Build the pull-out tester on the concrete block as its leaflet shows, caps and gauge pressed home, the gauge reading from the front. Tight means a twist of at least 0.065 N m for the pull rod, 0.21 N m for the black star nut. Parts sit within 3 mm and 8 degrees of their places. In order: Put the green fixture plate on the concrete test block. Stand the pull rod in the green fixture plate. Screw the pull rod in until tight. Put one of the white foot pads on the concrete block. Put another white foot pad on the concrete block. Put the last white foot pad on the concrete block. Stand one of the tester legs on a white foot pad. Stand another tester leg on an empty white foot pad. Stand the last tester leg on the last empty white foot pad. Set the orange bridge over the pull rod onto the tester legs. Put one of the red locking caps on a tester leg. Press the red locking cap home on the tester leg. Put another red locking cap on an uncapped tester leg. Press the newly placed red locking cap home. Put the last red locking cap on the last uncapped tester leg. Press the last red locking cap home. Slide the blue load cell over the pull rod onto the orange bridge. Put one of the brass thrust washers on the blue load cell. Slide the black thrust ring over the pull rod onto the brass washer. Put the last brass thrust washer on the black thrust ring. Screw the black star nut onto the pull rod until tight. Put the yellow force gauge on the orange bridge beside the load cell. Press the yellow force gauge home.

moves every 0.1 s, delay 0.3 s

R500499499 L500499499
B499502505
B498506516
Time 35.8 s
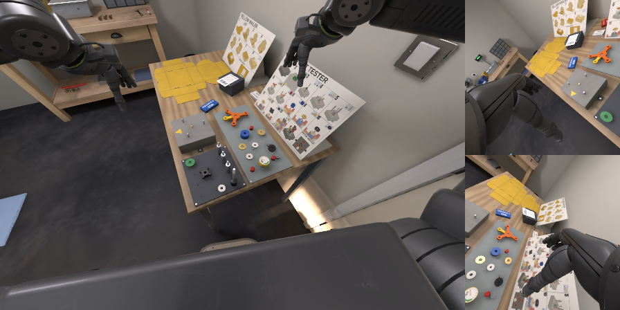C556 R547553357500600500485500599081t513490603i518589604m503590605r489590602l476588586e611513288 L439557337500600500515500401081t513510603i518411604m503410605r489410602l476412586e389512258 E492556

R499499498 B496512532
B494518547
B492523558
L496500497 B491525566
B490527569
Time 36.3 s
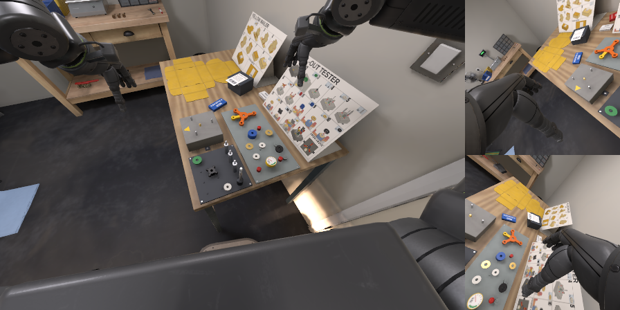C556 R546553357500600500485500599081t513490603i518589604m503590605r489590602l476588586e610513288 L438557337500600500515500401081t513510603i518411604m503410605r489410602l476412586e388512258 E492556

B490526569
B491524565
B493521557
B494517544
B496512530
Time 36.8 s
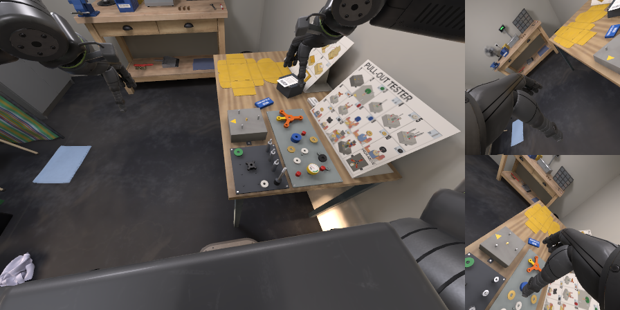C556 R547553357500600500485500599081t513490603i518589604m503590605r489590602l476588586e612513288 L439557337500600500515500401081t513510603i518411604m503410605r489410602l476412586e390512258 E492556

B498506514
hold
hold
hold
hold
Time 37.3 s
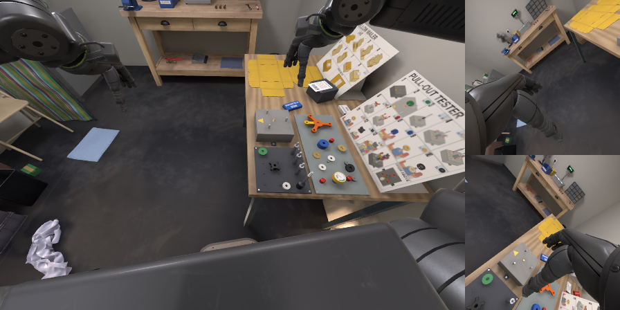C556 R547553357500600500485500599081t513490603i518589604m503590605r489590602l476588586e612513289 L439557337500600500515500401081t513510603i518411604m503410605r489410602l476412586e390512259 E492556

hold
hold
hold
hold
E499500
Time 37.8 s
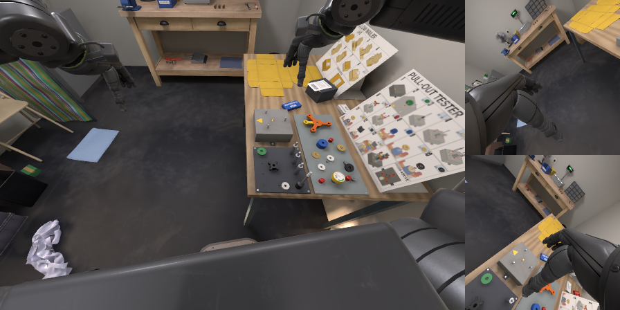C556 R547553357500600500485500599081t513490603i518589604m503590605r489590602l476588586e612513289 L439557337500600500515500401081t513510603i518411604m503410605r489410602l476412586e390512259 E492556

E486497
E459492
E425485
E396480
E383478
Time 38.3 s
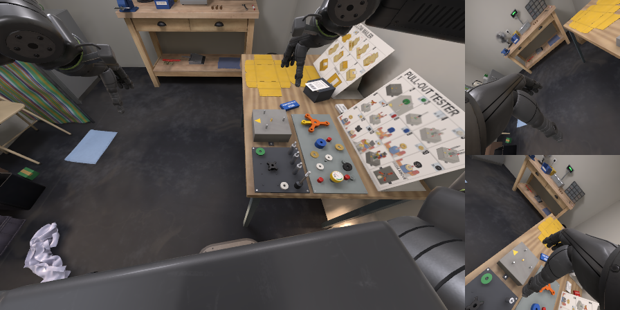C556 R540553359500600500480500598081t513490603i518589604m503590605r489590602l476588586e608513294 L433557333500600500520500402081t513510603i518411604m503410605r489410602l476412586e388512252 E488556

E389479
E414483
E449490
hold
hold
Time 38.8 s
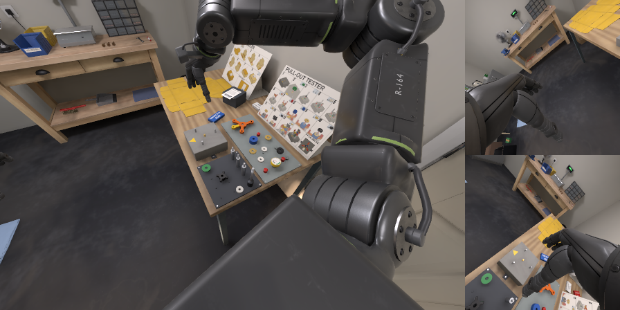C549 R468555356500600500431500573081t513490603i518589604m503590605r489590602l476588586e561515337 L391559278500600500569500427081t513510603i518411604m503410605r489410602l476412586e396514186 E457549

hold
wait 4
Rr500497501
Ri501500500m501500500r500480500l501490505
Ri502500500r501451484l504464503
Rm502500500r502450462l506447484
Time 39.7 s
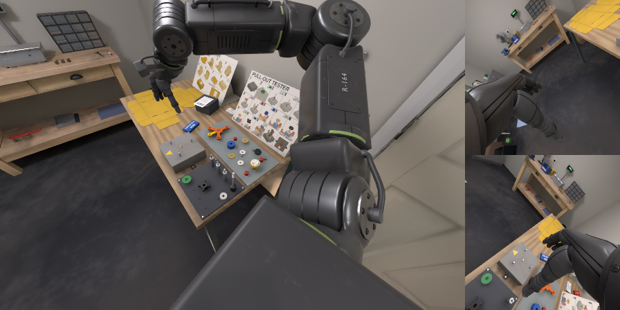C549 R458555353500600500426500567081t513490603i518589604m503590605r489590602l476588586e552515341 L388559269500600500575500433081t513510603i518411604m503410605r489410602l476412586e400515176 E452549

Rr502469457l505459461
Rr501491473l502483463
Rl501498482
Rl500501494
R501503498t500503501i500493501m500496500r500501496
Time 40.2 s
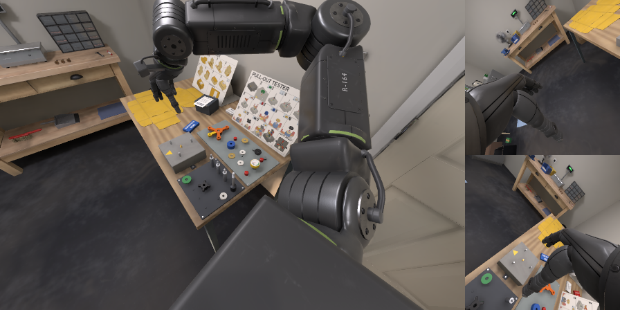C549 R458555353500600500426500567081t513490603i520589604m505590605r491533563l482532562e552515341 L388559269500600500575500433081t513510603i518411604m503410605r489410602l476412586e400515176 E452549

R500513495t500509501i500488501m500491500
R498526491t500511501i500486500m500488500l500500499
R496541486t500512500i500490500m500488500
R495553482t500509500i500495500m500495500
R495560480t500505500m500495500
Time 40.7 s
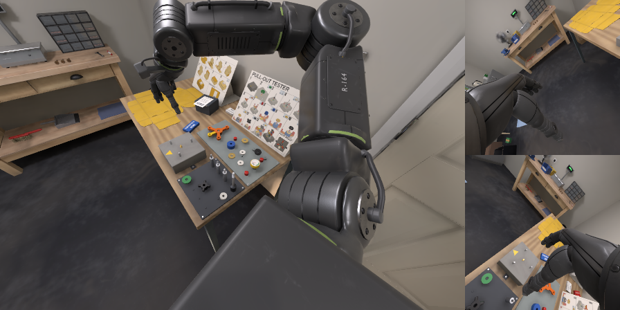C549 R458558352500600500426500567073t513495605i520579605m505583605r491534556l482533551e552516342 L388559269500600500575500433081t513510603i518411604m503410605r489410602l476412586e400515176 E452549

R495561480t500506500i500497500
R496557484t500501500i501500500m500499500
R498552488i500501500m500499500
R499547493
R500545496e489527508
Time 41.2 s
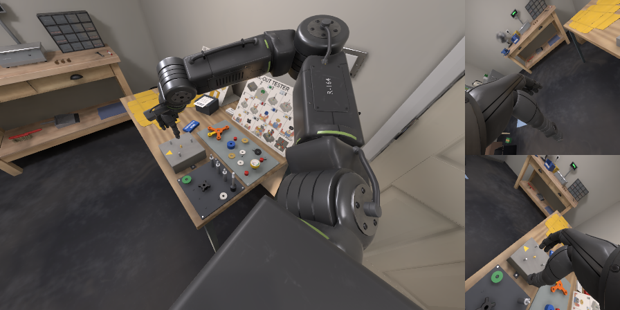C549 R456581345500600500426500567052t513508605i520571605m505573605r491534556l482533550e546523346 L388559269500600500575500433081t513510603i518411604m503410605r489410602l476412586e400515176 E452549

R501544498e492531508
R501544499e493529507
R502544500e491525505
R501544500e490522504
R501544499e488523503
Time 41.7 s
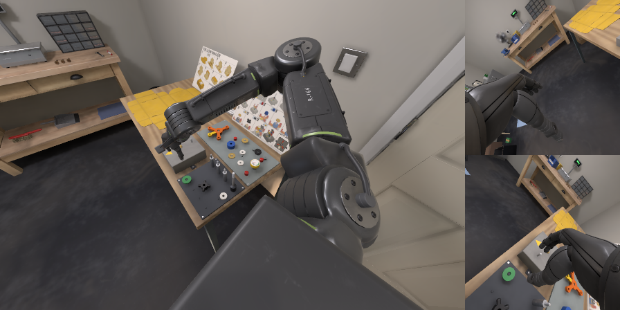C549 R455601343500600500426500567053t513507605i520572605m505572605r491534556l482533550e541534349 L388559269500600500575500433081t513510603i518411604m503410605r489410602l476412586e400515176 E452549

R501544499
R501544499e490530502
R501542499e492530501 Le500499501
R501536499
R501528500
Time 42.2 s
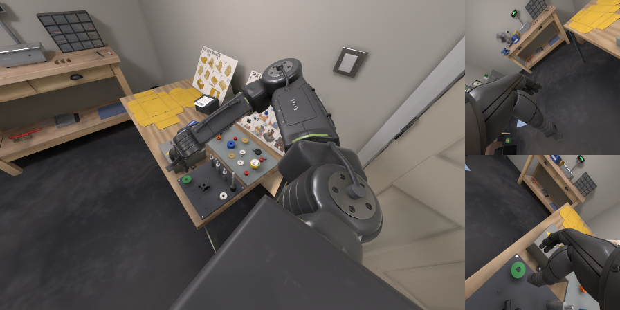C549 R455620343500600500426501567053t513507605i520572605m505572605r491534556l482533550e537544350 L388559269500600500575500433081t513510603i518411604m503410605r489410602l476412586e400515176 E452549

R501516499
hold
R501501499
hold
hold
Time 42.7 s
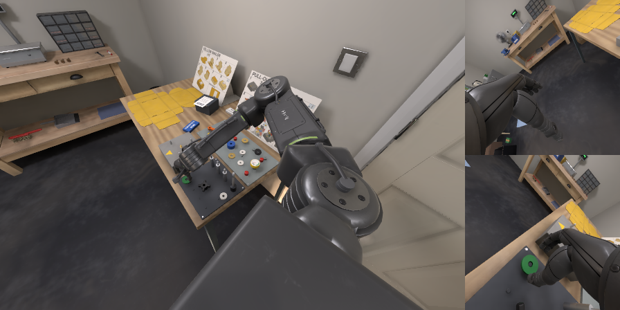C549 R455633343500600500426500567053t513507605i520572605m505572605r491534556l482533550e535552350 L388559268500600500575500433081t513510603i518411604m503410605r489410602l476412586e400514176 E452549

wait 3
R501499499
hold
hold
R500508499
R500516499t500502500i500497500m500497500
R500519499t500505500i500495500m500495500
R501516500m500495500
R501509499t500504500i500495500m500495500
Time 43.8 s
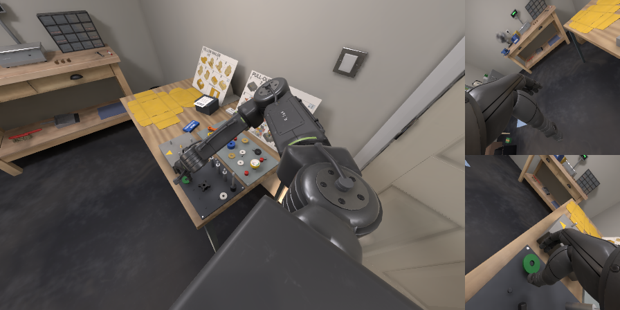C549 R455636343500600500426500567052t513507605i520572605m505572605r491534556l482533550e534553350 L388559269500600500575500433081t513510603i518411604m503410605r489410602l476412586e400514176 E452549

R501504499t500504500i500495500m500495500
Rt500504500i500495500m500495500
Rt500504500i500495500m500495500
Rt500504500i500495500m500495500
Rt500503500i500499500m500499500
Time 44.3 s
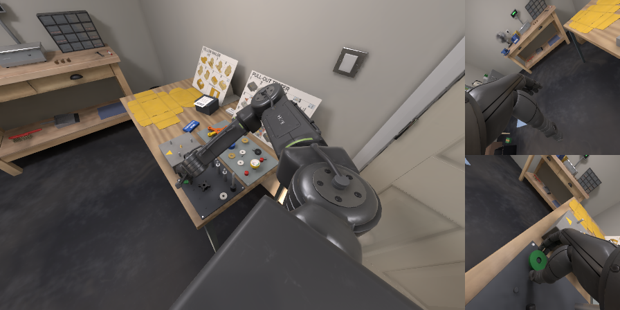C549 R455640343500600500426500567038t513514605i520564605m505564605r491534556l482533550e533556350 L388559268500600500575500433081t513510603i518411604m503410605r489410602l476412586e400514176 E452549

Rt500510498i500496499m500496498r500500498l500500499
Rt501517496i499493498m500493497l501500498
Rt501519496i499492498m500492497r500500497
Ri499490498m500490497l501500498
R501496500t501518496r500500498l501500498
R501489500r500500498
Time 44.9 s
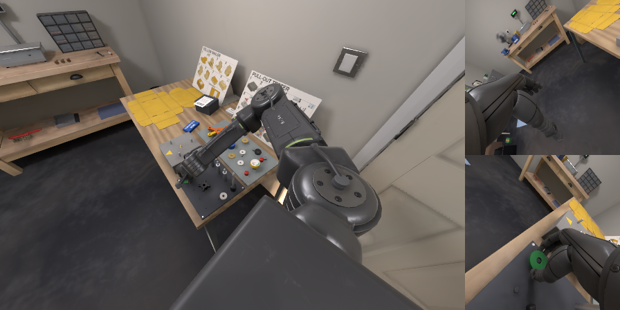C549 R455640343500600500426500567034t513516604i520562605m505562605r492534553l482533548e533556350 L388559268500600500575500433081t513510603i518411604m503410605r489410602l476412586e400514176 E452549

R501479499r500500498l500500498e502486501
R501470499
R499461505r500500498l500500498
R495453516
R491456532
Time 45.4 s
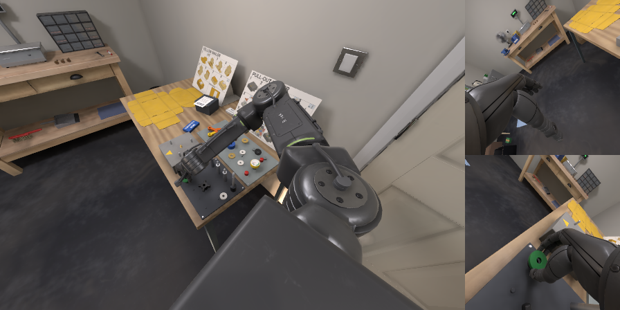C549 R455635343500600500426500567033t513516604i520561605m505561605r492534551l482533546e535553350 L388559268500600500575500433081t513510603i518411604m503410605r489410602l476412586e400514176 E452549

R486469548t502518496r500501498l500501499e499480499
R482482560
R480490566
R480494566501501501500
R482499562
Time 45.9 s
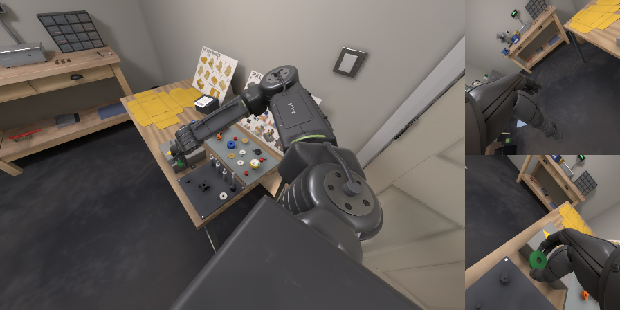C549 R451619357501600499426501567033t513516604i520561605m505561605r492534548l482534544e537543350 L388558269500600500575500433081t513510603i518411604m503410605r489410602l476412586e400514176 E452549

R486506550e473507499
R491514532e479508498
R496517516
R499513505
hold
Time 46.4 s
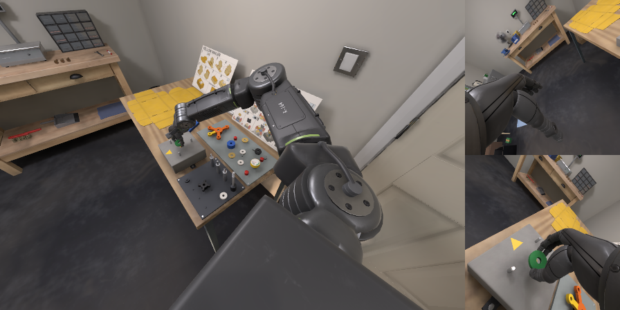C549 R444621381500600499426500567033t513516604i520561605m505561605r492534548l482534544e528545349 L388559268500600500575500433081t513510603i518411604m503410605r489410602l476412586e400514176 E452548

R501501499
hold
hold
hold
R500503499499500500500
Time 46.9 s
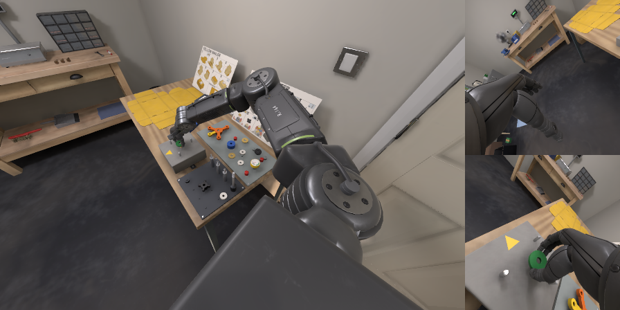C549 R443624383500600500426500567033t513516604i520561605m505561605r492534548l482534544e526546349 L388559268500600500575500433081t513510603i518411604m503410605r489410602l476412586e400514176 E452549

R500506499
R500508499499500501500
R501509499
R501508499
R501508499t501514498i499493499m500494499r500501499l500501499
Rt500505500i500498500m500498500r500501500l500501500
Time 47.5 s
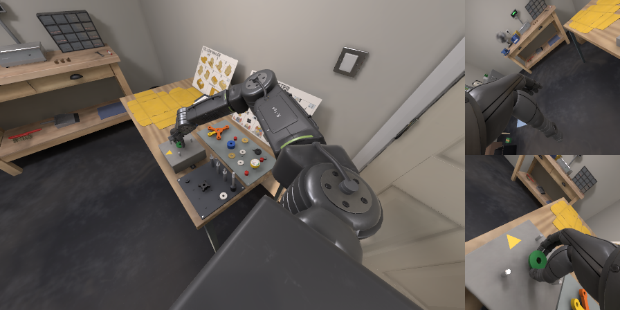C549 R443626383499600499426500567033t513516604i520561605m505561605r492534548l482534544e526548349 L388559268500600500575500433081t513510603i518411604m503410605r489410602l476412586e401514176 E452549

Rt500499500i500501500m500501500r500499500l500500501
Rt500499500i500501500r500499500l500499501
Rt500498500i500502500m500502500
Rt500498500i500502500m500503500
Rt500494500i500506500m500507500r500500501
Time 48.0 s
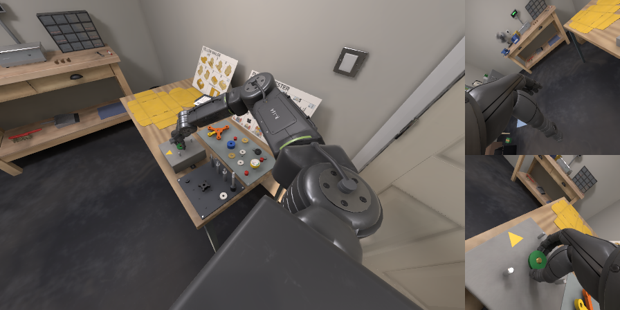C549 R443628383499600499426500567036t513514605i520563605m505562605r492534548l482534544e525549349 L388559268500600500575500433081t513510603i518411604m503410605r489410602l476412586e400514176 E452549

Rt500492500m500508500r500500503l500500502
Rt499492500m500508500r500500506l501500503
Rt499494500m500506500
Ri499501500l500500501
Rr500500502l500500501
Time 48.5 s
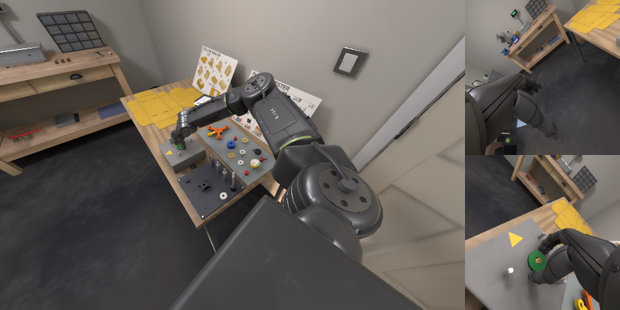C549 R443628383499600499426500567049t513508605i520569605m505570605r492534551l482534546e525549349 L388559268500600500575500433081t513510603i518411604m503410605r489410602l476412586e400514176 E452549

Rt500501500m500500501r500500502l500499503
Rt500506500i500498500m500497500
Rt501514499i500494500m500494500r500500498l501500500
Rt501519498i500491499m500490499l501500498
Ri500494499
R502496498499500500500t500512498i499491499m500493499r500500498l500500498
R506488497t500504500i500494500m500498501r500500498l500500498
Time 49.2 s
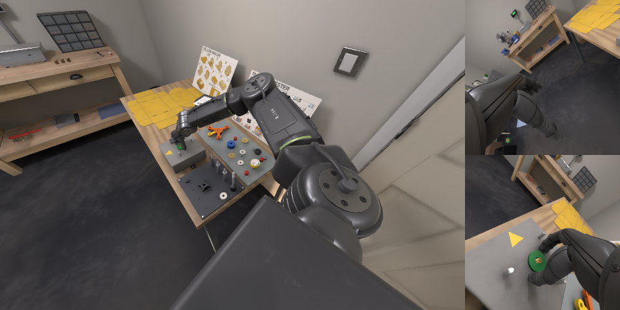C549 R443628383499600499426500567042t513513604i520566605m505569605r492534554l482533549e525549349 L388559269500600500575500433081t513510603i518411604m503410605r489410602l476412586e400514176 E452549

R516480492498501502500t500496500i500497500m500501501r500500498
R532476485497502503500t500493501i500504500r499501499l500501499
R546476478496504505500t500493500i500506500m500503500r500500502l500500502e556488501
R556481474495506505500t500497500l500499503e564492497
R560488473495507506500r500500502
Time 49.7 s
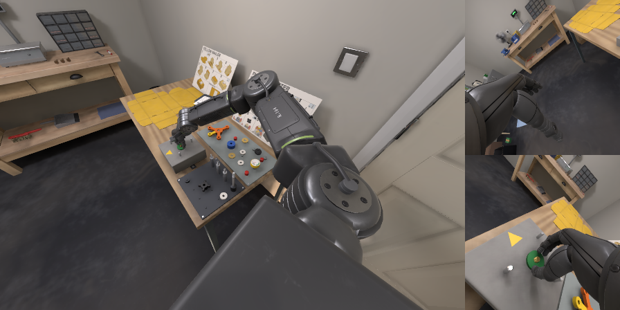C549 R446624381498600497427500568031t513518604i520560605m505564605r492534551l482533546e533546350 L388559268500600500575500433081t513510603i518411604m503410605r489410602l476412586e401514176 E452549

R562493474494507506500r500500502
R563496474494505506500l500500501
R563498475494504506500r500500502
R563500474494503507500
R563503472494502507500l500501501
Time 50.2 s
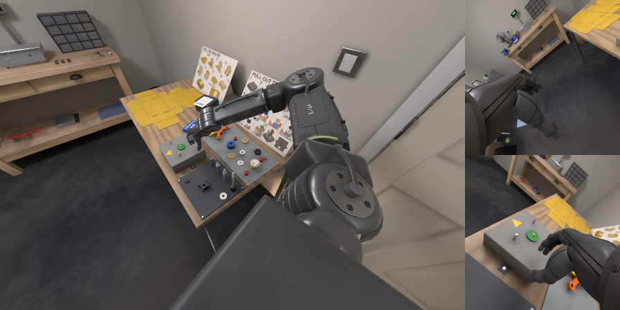C549 R469618371489599492433499574040t513513604i520565605m505566605r492534554l482532549e562547346 L388559268500600500575500433081t513510603i518411604m503410605r489410602l476412586e400514176 E452549

R561506469493502507500
R558510466493503506500
R553515462494504506500
R546519456494505506500
R533522451494504507500
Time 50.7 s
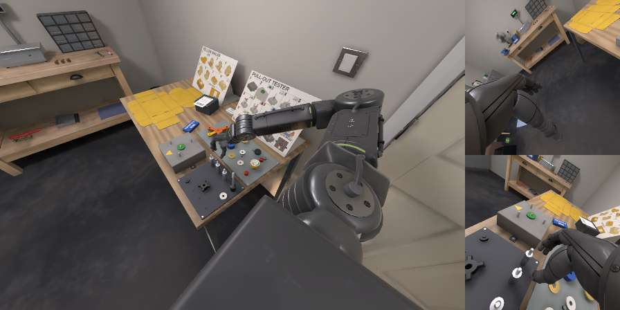C549 R494619360479596484436499577040t513513604i520565605m505566605r492534555l482533550e590553329 L388559269500600500575500433081t513510603i518411604m503410605r489410602l476412586e400514176 E452549

R517523449494502507500e516504475
R502520454495499506500e504503492
R493514464496497504500e498500504
R491508477497497502500e495499509
R494503487e494499508
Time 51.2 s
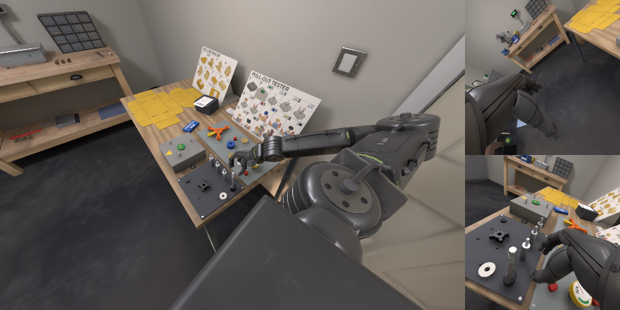C549 R509628341468592478441499580040t513513604i520565605m505566605r492534555l482533550e602555314 L388559269500600500575500433081t513510603i518411604m503410605r489410602l476412586e400514177 E452549

hold
hold
R500500499
hold
hold
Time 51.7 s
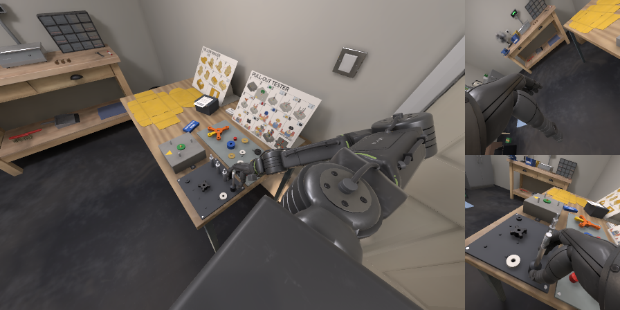C549 R506631333467591474438500579040t513513604i520565605m505566605r492534555l482533550e601555316 L388559269500600500575500433081t513510603i518411604m503410605r489410602l476412586e400514177 E452549

R500506500
R500512499e493502509
R499517499e491502513
R500519499t500502500i500498500m500497500e489501515
R500516500t500505500i500495500m500495500e490501513
